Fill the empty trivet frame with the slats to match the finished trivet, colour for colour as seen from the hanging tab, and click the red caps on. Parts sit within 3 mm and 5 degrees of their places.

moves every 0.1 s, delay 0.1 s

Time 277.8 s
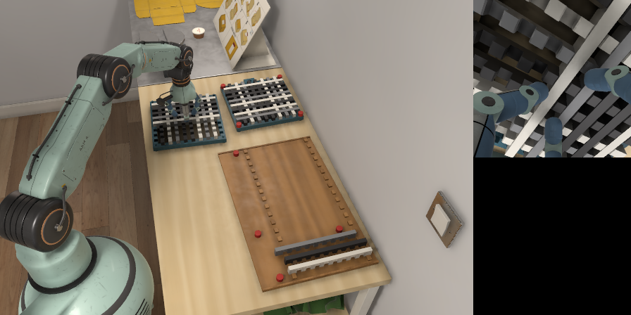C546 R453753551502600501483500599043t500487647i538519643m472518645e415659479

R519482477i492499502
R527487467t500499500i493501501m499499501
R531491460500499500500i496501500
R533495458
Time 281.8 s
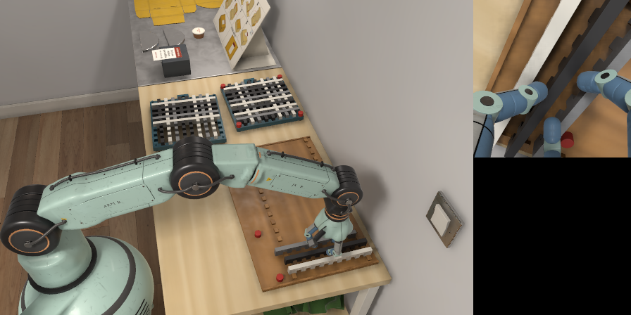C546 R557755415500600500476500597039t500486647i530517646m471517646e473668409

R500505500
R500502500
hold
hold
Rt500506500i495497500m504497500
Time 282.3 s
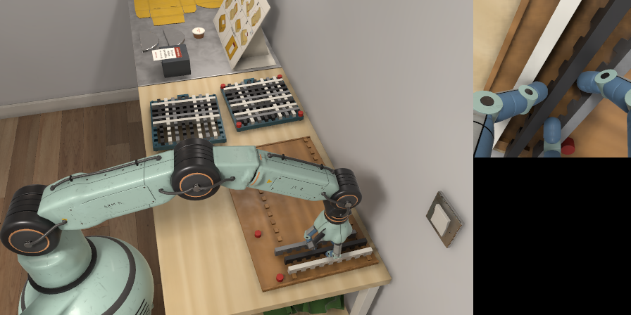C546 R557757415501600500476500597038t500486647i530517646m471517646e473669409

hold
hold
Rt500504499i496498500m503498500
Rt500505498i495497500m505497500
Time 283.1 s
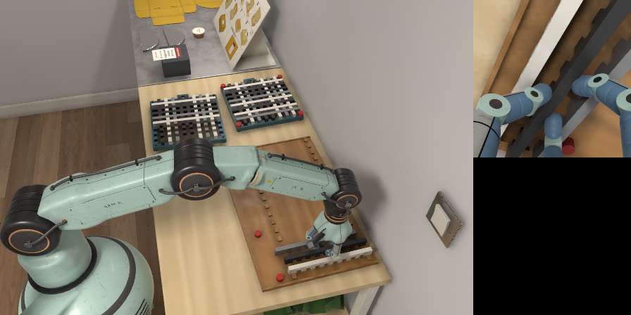C546 R557757415501600500476500597027t500491647i523515647m477515648e473669409

hold
hold
hold
R500489500
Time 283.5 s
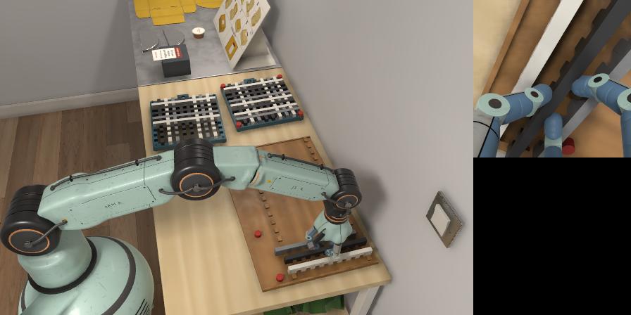C546 R557757415501600500476500597027t500491647i523515646m477515646e473669409

R499479502
R491474510
R482475521
R474482533
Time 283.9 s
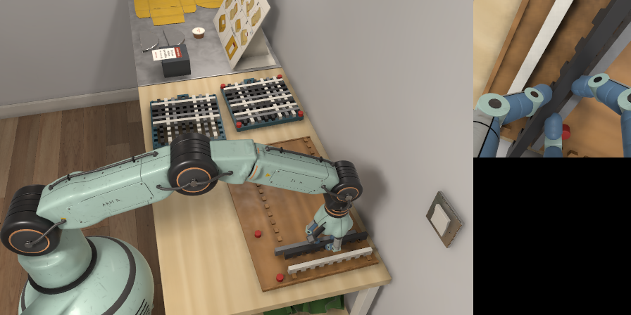C546 R554748418501600500476500597027t500491647i523515646m477515646e470660412

R468490540500501500500
R464495544
R464498543500501500500
R464499543
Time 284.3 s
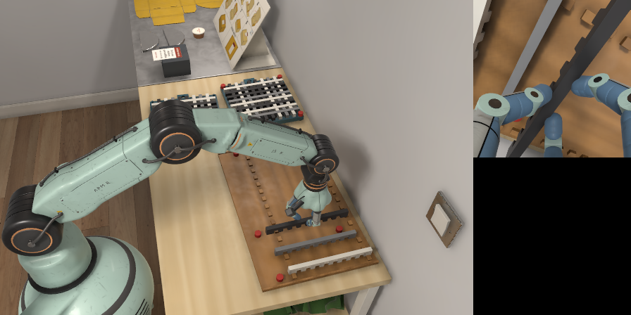C546 R541744436501600500477501597027t500491647i523515646m477515646e460646422

R464499543500501501500
R464500544
R465500543
R466499542
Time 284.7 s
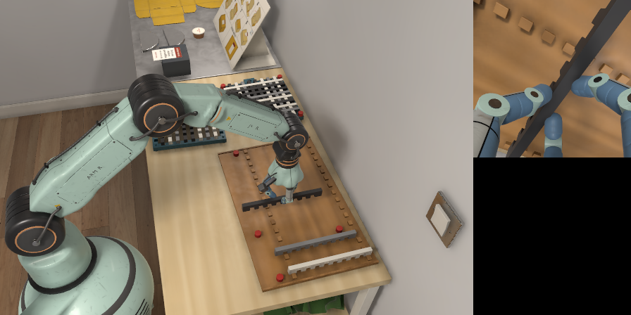C546 R527744453501600499478501598027t500491647i523515646m477515646e453641430

R465500543500501500500
R464500543
R464500543501501501500
R464500544
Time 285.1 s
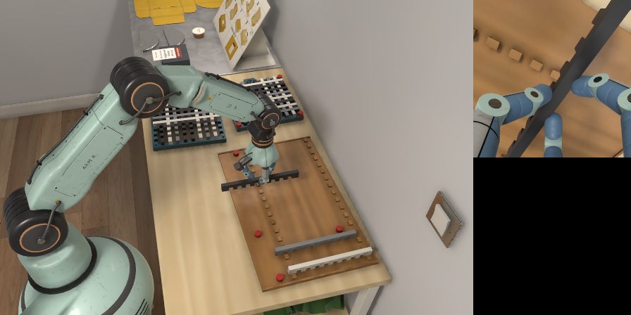C546 R513744471502600499479501598027t500491647i523515646m477515646e444637440

R465500542
R465499543500501500500
R465499543
R465500543
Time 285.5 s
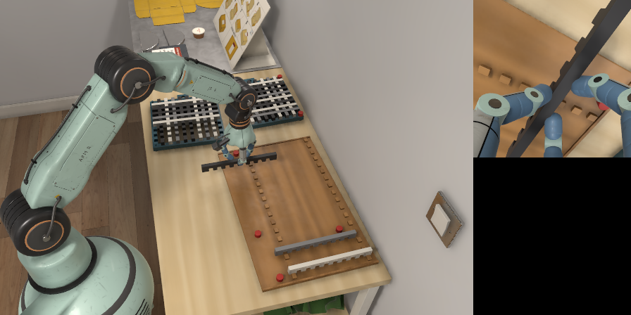C546 R497744491501600500480501598027t500491647i523515646m477515646e436636449

R465500543
R465500542
R465500542501501501500
R465500544
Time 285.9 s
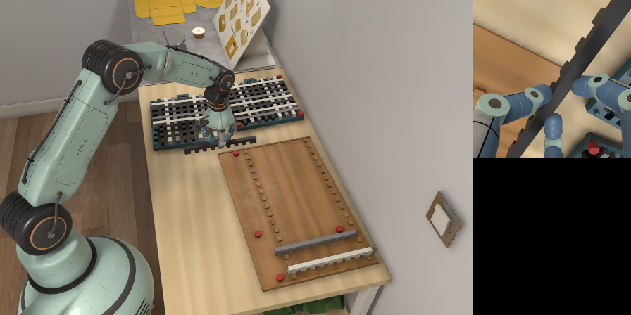C546 R482744510501600499480501598027t500491647i523515646m477515646e428638458

R466501543500501500500
R466502542
R465503543
R467503540
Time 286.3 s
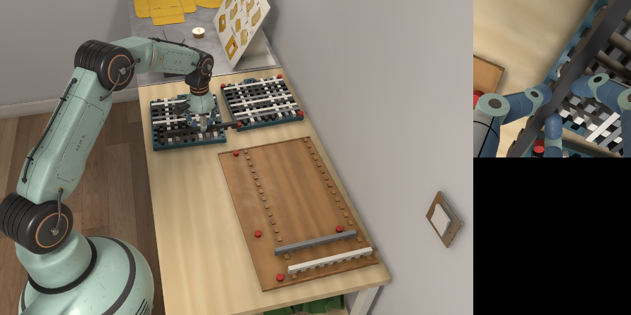C546 R467745529501600499482501598027t500491647i523515646m477515646e420643467

R470506536501501501500
R480512524
R490516513
R497511504
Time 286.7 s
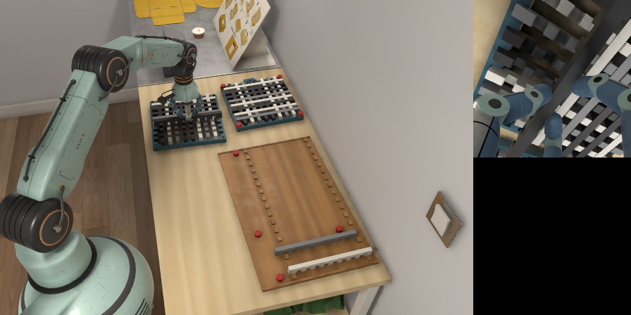C546 R455748544501600500483501599027t500491647i523515646m477515646e416651475

hold
hold
hold
R501500500500501500500
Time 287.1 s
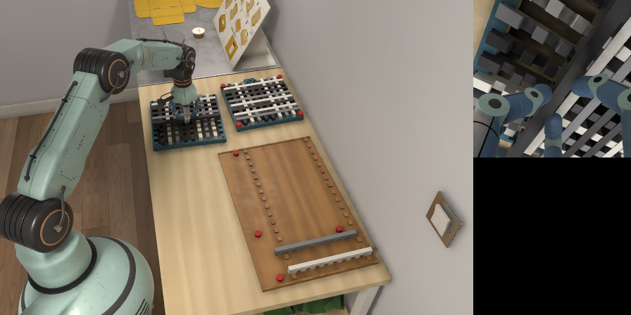C546 R454751545501600500483500599027t500491647i523515646m477515646e416653476

R500501500499502499500
R500504500
R500506500
R500506500
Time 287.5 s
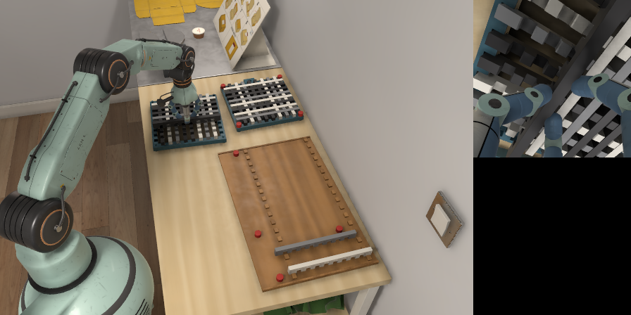C546 R454751545501600499485501599027t500491647i523515646m477515646e415654476

R500506500
R500506500
R500505500
R500503500
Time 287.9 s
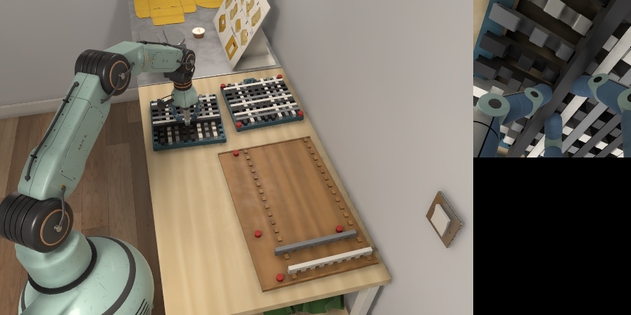C546 R455754545501600499485501599027t500491647i523515646m477515646e416655477

hold
hold
hold
Rt500491500i508505500m492505500
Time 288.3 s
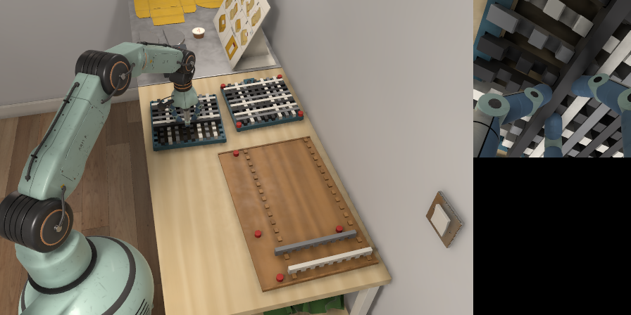C546 R455755545501600499485501599027t500491647i523515646m477515646e416655477

Rt500487499i512507500m488507500
Rt500489497i512507499m488507499
Rt500496500i507504500m494503500
R500501500t500503501i502502501
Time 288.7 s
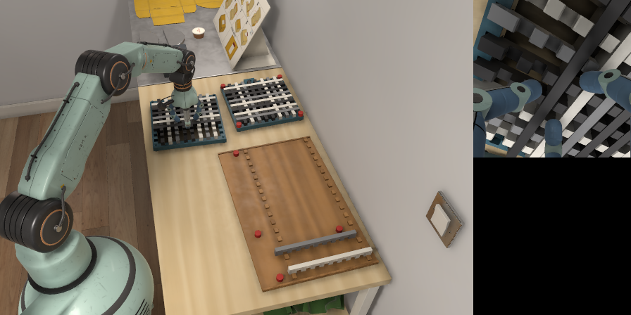C546 R455755545501600499485501599047t500480645i532519645m469520645e416655477

Rt500505502i498499502m500499503
Rt500505501i494498503m503496503
Ri492496503m506494503
Ri490495501m507494502
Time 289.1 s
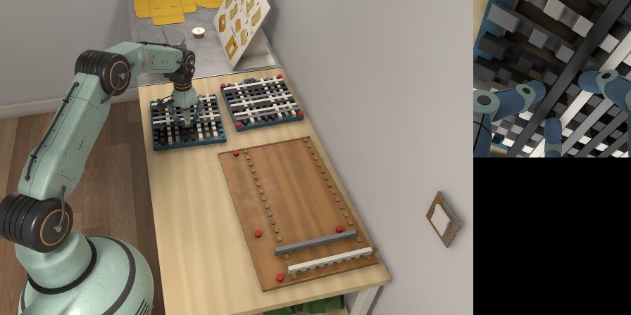C546 R454754545501600499485501599040t500485647i529518647m471518647e416655477

Ri492496499m506496500
Ri500500498m502499498
Ri507504497m495504497
Ri508505497m493507497
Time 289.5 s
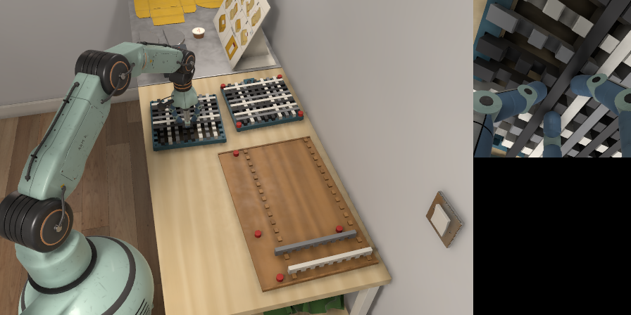C546 R454755545501600499485501599030t500486647i524515647m477514647e416655477

R501493499i507504498m493505498
R502483498i502501500m497501500
R508479489i500499501
R518482476t500501500i499498502
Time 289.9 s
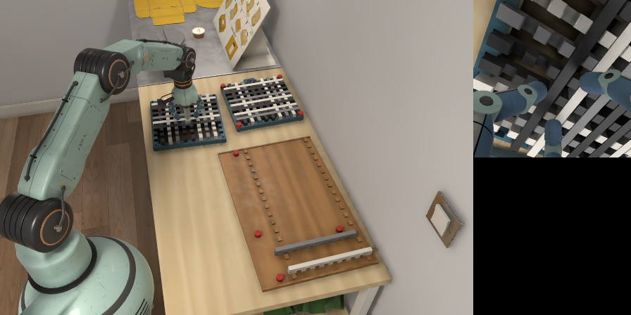C546 R455750544501600499485501599041t500486647i531519645m470518645e416653476

R527488466m501499501
R531492461
R533495459500499500500
R533498458
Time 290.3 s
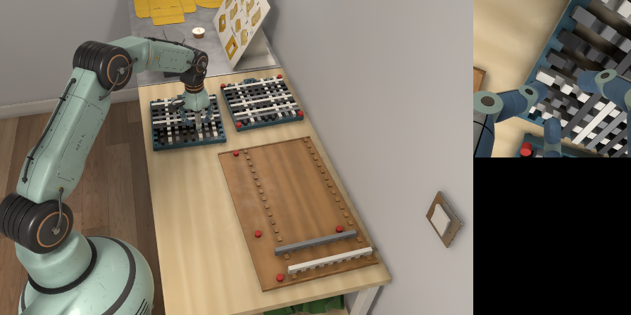C546 R467745529501600500484500599039t500487647i530517647m471517647e419644468

R533499458499499500500
R532500459499499500500
R533500458
R532500459500499500500
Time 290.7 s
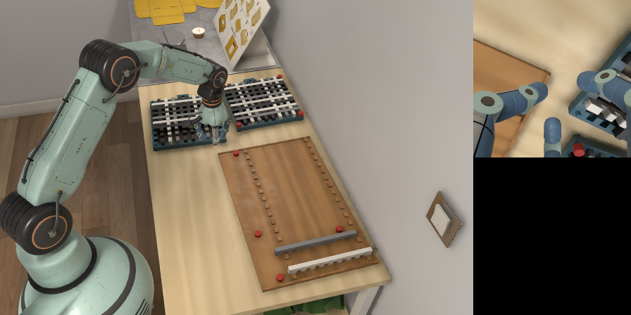C546 R482745508501600500483501599039t500487647i530517647m471517647e428638457

R533500458
R533500459
R534500458499499500500
R533500459
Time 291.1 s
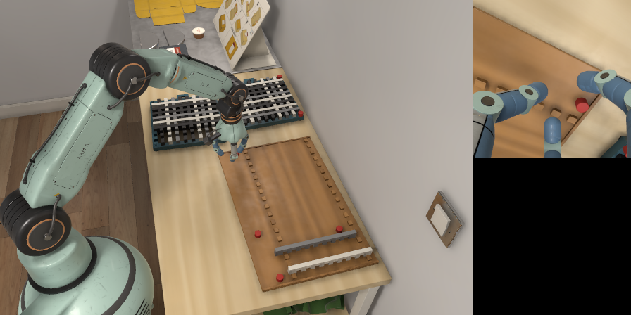C546 R495745492501600500482500598039t500487647i530517647m471517647e434636451

R532500459500499499500
R533500458
R532500459
R533500459499499500500
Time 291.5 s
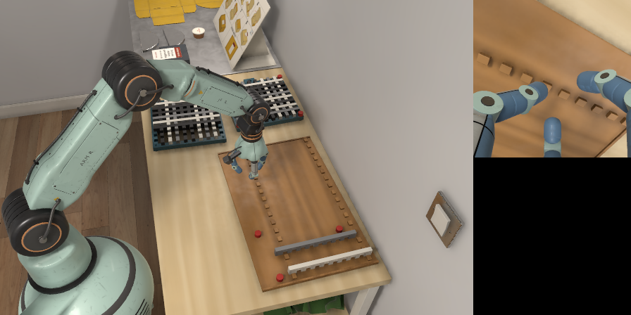C546 R509745474501600500480500598039t500487647i530517647m471517647e441636442

R533500459
R533500459
R533500459500499499500
R533501458
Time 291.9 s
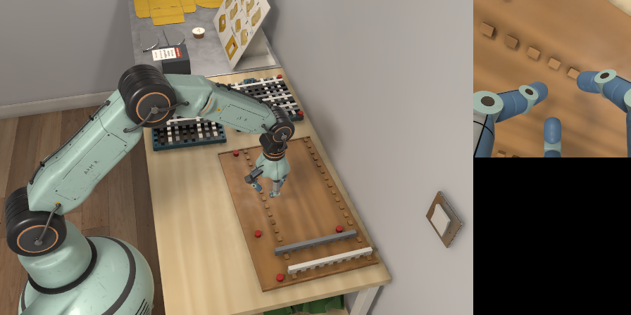C546 R523745455501600499479501598039t500487647i530517647m471517647e450639433

R533500458
R533500458500499500500
R533500458
R533501459
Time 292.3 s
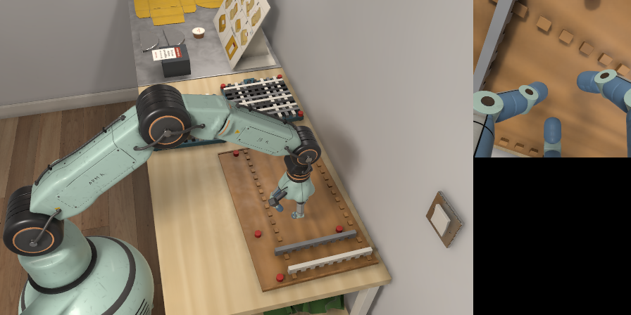C546 R538745434500600500478500597039t500487647i530517647m471517647e460646420

R533502459500499499500
R533503459
R531504462
R529506464499499500500
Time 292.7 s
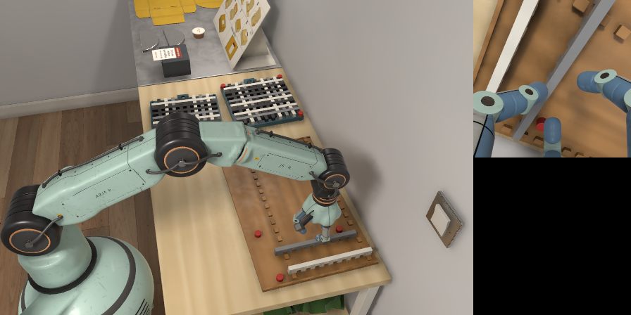C546 R552746416501600500477500597039t500487647i530517647m471517647e469658410

R522510473
R513514484
R506513493500500499500
hold
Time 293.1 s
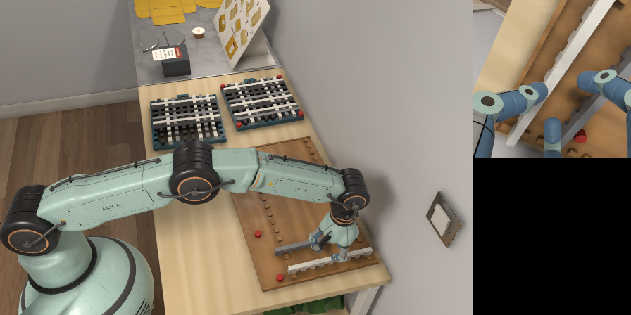C546 R558751408500600499476501597039t500487647i530517647m471517647e473668406

R500501500
hold
hold
R500503500
R499507499
